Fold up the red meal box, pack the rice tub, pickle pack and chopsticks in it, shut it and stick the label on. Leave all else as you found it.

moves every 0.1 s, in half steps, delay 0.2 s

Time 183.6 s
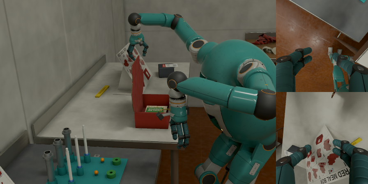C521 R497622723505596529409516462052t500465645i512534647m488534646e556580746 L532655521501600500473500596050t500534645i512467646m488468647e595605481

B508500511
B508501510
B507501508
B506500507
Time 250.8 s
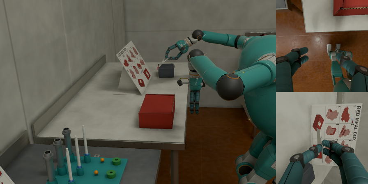C521 R544638769418558504442418503000t500493645i512508646m488507646e663622779 L561654595500600500526500597068t500543645i512458647m488458646e579604522

R454496390e396528487
R453496389499502498500
R450494386
R452494384500502500500
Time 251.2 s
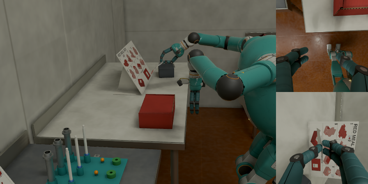C521 R533637742419558506442418504000t500493645i512508646m488507646e644623778 L561654595500600500526500597068t500543645i512458647m488458646e579605522

R453496386
R458496385500502500500
R465498384
R479500383500502500500
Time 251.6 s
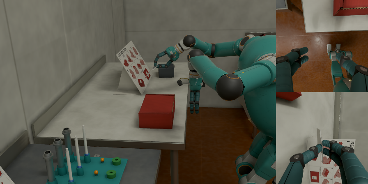C521 R524636720419558508442419506000t500493645i512508646m488507646e616631767 L561654595500600500526500597068t500543645i512458647m488458646e579605522

R492502383
R504504381500502500500
R511506380
R514506378501502502500e442500403
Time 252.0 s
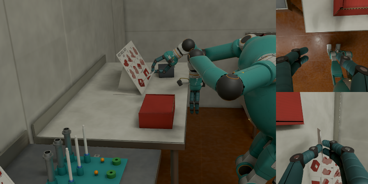C521 R519636691419558509442419507000t500493645i512508646m488507646e596635749 L561654595500600500526500597068t500543645i512458647m488458646e579605522

R515506379500504500500e448494398
R515506379e457494393
R515508385500502500500
R509504426
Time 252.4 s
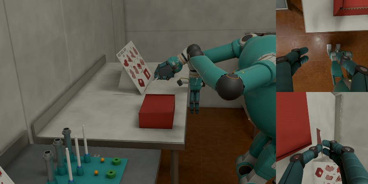C521 R522638665419558511443418508000t500493645i512508646m488507646e583636727 L561654595500600500526500597068t500543645i512458647m488458646e579604522

hold
R500500500
hold
R500502500 L495500504t500497500i500503500m500503500
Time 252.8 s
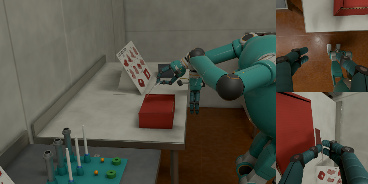C521 R523638652419558512443418508000t500493645i512508646m488507646e578635712 L561654595500600500526500597068t500543645i512458647m488458646e579604522

R500520503 L460498527500498500500t500488500i500512500m500512500
R499542506500502500500 L419496556500496500500t500488500
R502548506 L399496572500496500500t500488500i500512500m500512500
R508542504500502500500 L397496573500494500500t500488500i500512500m500512500e439506586
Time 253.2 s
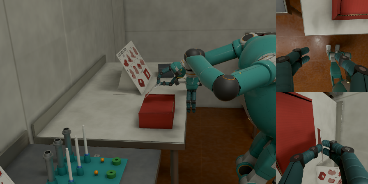C521 R524641652419558512443418508000t500493645i512508646m488507646e579636713 L555654599500600500525500597056t500537646i512464647m488464646e576606525

R514534499 L399496572501494502500t500497500i500502500m500501500e447486587
R519532498 L399494572501494502500t500490497i500508498m500507498e454488589
R519530498 L397494573t500495500i500505500m500505500
R516530497 L397496573500496503500t500496500i500505500m500504500
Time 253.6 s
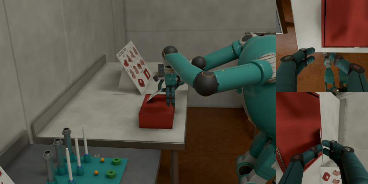C521 R526650653419557513443418509000t500493645i512508646m488507646e581642714 L533653615501600500521500598035t500526646i512474647m488474646e562608544

R517530496e507514502 L411498575501494504500t500499501m500502501
R517530496e507512502 L434500577t500496499i500504499m500503500
R512520498 L470506581t500486495i500511496m500510497
L501510584t500499500i500502500m500501500
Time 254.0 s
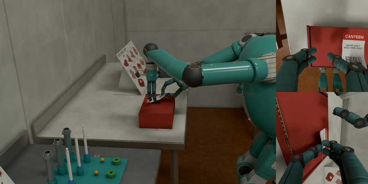C521 R530657652419558513443418509000t500493645i512508646m488507646e583646714 L513652631501600500517500599026t500521645i512479647m488478646e554607567

L517512587t500504502i500498501m500499501
L520512582t500508503
L515508553
L505502519
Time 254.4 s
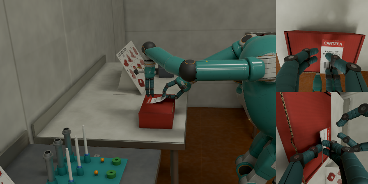C521 R530659652419558513443418509000t500493645i512508646m488507646e584647715 L513655649500600500517500599020t500519645i512482646m488481646e552607584

hold
hold
Rt500503499m500497499 L495516504
Rt500501500i500499500m500499500 L492530509
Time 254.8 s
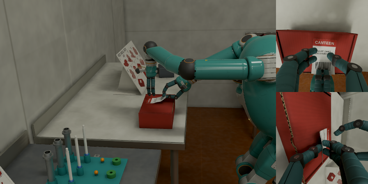C521 R530659652419558513443418509000t500493645i512508646m488507646e584647715 L514655654500600500517500599024t500521645i512481646m488480647e552607590

Rt500499500i500501500m500501500 L492534509
Rt500498500i500502500m500502500 L491532508500498500500
Rt500496500i500504500m500504500 L495532504
Rt500495500i500505500m500505500 L498530501
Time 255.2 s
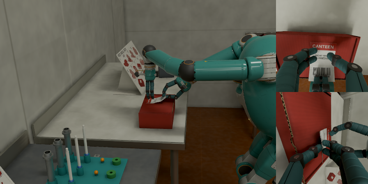C521 R530659652419558513443418509000t500493645i512508646m488508647e584647715 L512661655500600500517500599024t500521645i512481646m488480647e553609592

Rt500491500i500506500m500507500 L500518500
Rt500491500m500505500
Rt500492500
Li500499501
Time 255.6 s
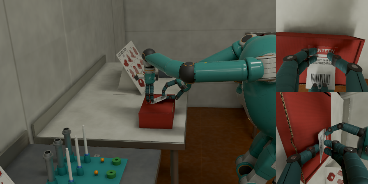C521 R531659652419558513443418509010t500486646i512513646m488513647e584647715 L512665656500600500516500599024t500521645i512481646m488480647e553612593

hold
hold
Rt500501500
Rt500502500
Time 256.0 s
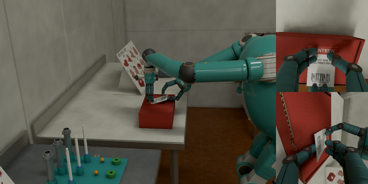C521 R530659652419558513443418509019t500480646i512515646m488515647e584647715 L512665656500600500516500599024t500521645i512481646m488480647e553612593

Rt500503500
Rt500503499 Lt500501501i500498501
hold
R503500500t500502499
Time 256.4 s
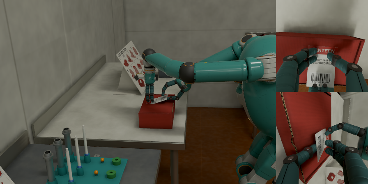C521 R531659652419558513443418509017t500481646i512515646m488515647e584647715 L512665656500600500516500599024t500521645i512481646m488480647e553612593

R507500499 Li500498502
R510500500t500502500
R512498498 L499510498
R513498497
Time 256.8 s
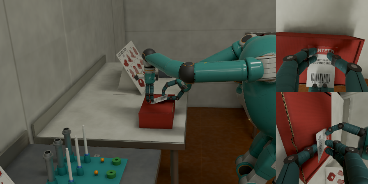C521 R531659652419557513443418509016t500482645i512515646m488515647e584647715 L512665656500600500516500599023t500520646i512480646m488480647e553612593

R515498496t500502499
R515498496 Lt500502500
R515498496 Li500497501
R513498497 Li500496501
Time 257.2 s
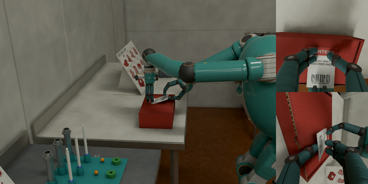C521 R533659652419557513443418509015t500483646i512515646m488515647e584648714 L512665656500600500516500599023t500521646i512481647m488480647e553612593

R513498497
hold
L500510497i500496501
Li500496502
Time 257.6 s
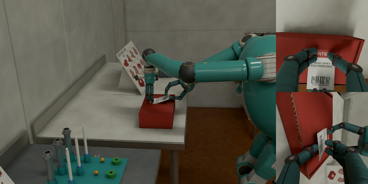C521 R535659651419557513443418509015t500483646i512515646m488515647e585648714 L512665656500600500516500599024t500522645i512481646m488480646e553612593

Rt500501499 Lt500500501i500495502
R504500499
R506500498t500501499
R510500497
R513498497
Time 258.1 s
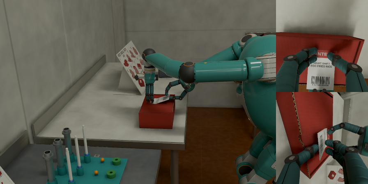C521 R535659651419557513443418509014t500484646i512515646m488515647e585648714 L512665656500600500516500599024t500521646i512481647m488480647e553612593

R510500500t500499500
R507502499
R506502498
R504500499 Lt500501500i500495502
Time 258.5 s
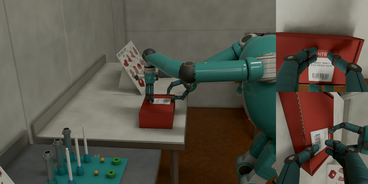C521 R538659651419558513443418509014t500484645i512515646m488515647e585649713 L512665656500600501516500599024t500521646i512480647m488480647e553612593

hold
hold
hold
R501490514499500496500e496488514 Li500494502
R507480533497500490500e489464534
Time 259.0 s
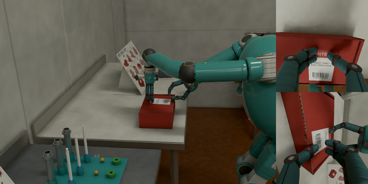C521 R539659651419558513443418509014t500484645i512515646m488515647e585649713 L512665656500600500516500599024t500521646i512481647m488480647e553612592

R511478555495502481500e489450556
R514482571494504474500e500450570
R516484583492504468500e509444583
R515482588491504466500e517430594 L499508498i500493502
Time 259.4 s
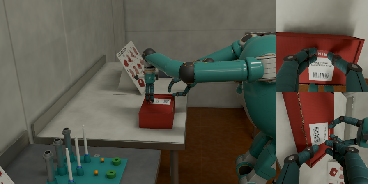C521 R540655657424564512437423511014t500484645i512515646m488515647e583643720 L512665656500600500516500599024t500521646i512481647m488480647e553612593

R516486593491504464500e527420599 L499496498
R516484593490506462500e538412598 L503484497
R518484591490506462500e551414590 L523482494t500499500i500497500
R517484584491504466500e554438572 L541488493i500503499
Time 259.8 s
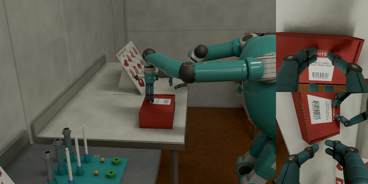C521 R544652676442581510421441518015t500484645i512515646m488515647e587628741 L512665656500600500516500599026t500522646i512478648m488480647e553612593

R510492551494502479500 L533506493i500505499
R504500517498500491500 L510514497i500505499
L500522500
L500524500
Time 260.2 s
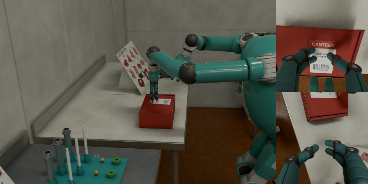C521 R548649693462592506411462524015t500484645i512515646m488515647e597616756 L518663655500600500516500599025t500521646i512477648m488480647e552611588

L500514500
L500510500t500501500
L500498500
L504484499
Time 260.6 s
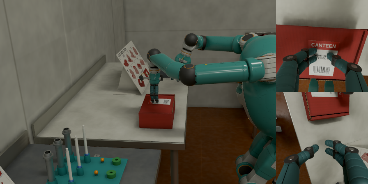C521 R548649693463593506410463523015t500484645i512515646m488515647e597616756 L518665654499600500516500599024t500521646i512480646m488480647e553613588

L527480496
L548488492
L535504492
L512514498
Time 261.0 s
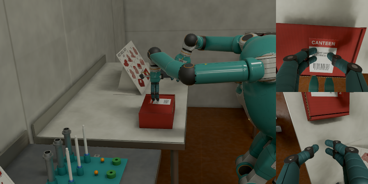C521 R548650693463593506410463523015t500484645i512515646m488515647e597616756 L520663654500600500516500599024t500521646i512480647m488480647e552612586

L500522500
L500524500
L500516500
L500510500
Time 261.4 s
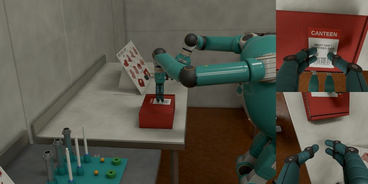C521 R548650693463593506410463523015t500484645i512515646m488515647e597616756 L525665653500600500516500599024t500521646i512480647m488480647e552613583

L500496500
L504482499
L526480497
L548490492
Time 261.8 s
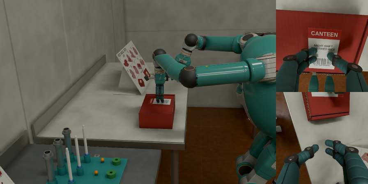C521 R548650693463593506410463523015t500484645i512515646m488515647e597616756 L525665653500600500516500599024t500521645i512480646m488480647e552614583

L536504494
L512512498
L500522500
L500526500
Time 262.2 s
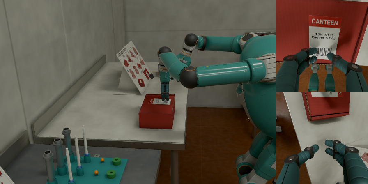C521 R548649693463593506410463523015t500484645i512515646m488515647e597616756 L532663652500600500516500599024t500521645i512480647m488480647e552613580

L500518500
hold
hold
hold
